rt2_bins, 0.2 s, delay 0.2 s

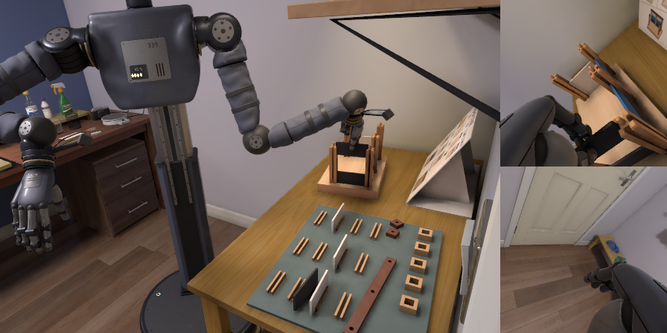R 484 -208 253, 0 0 -100, 100 0 0, 96, tips 15 -12 123, 21 106 124, 4 106 125, -13 107 122, -28 104 102. L 90 629 191, -15 -10 -98, 86 -51 -8, 2, tips 16 -37 124, 24 -54 126, 7 -55 125, -10 -42 59, -22 -41 54. Base. Camera 1176 178 664, -90 7 -42, 12 99 -9

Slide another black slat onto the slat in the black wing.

0 128 128 128 128 128 128 0 128 128 128 128 128 128 128 128 128 128 128 128 128 128 128 128 128 110 129 128 127 255 128 128 128 128 128 128 128 128 128 128 128 128 128 128 128 128 128 128
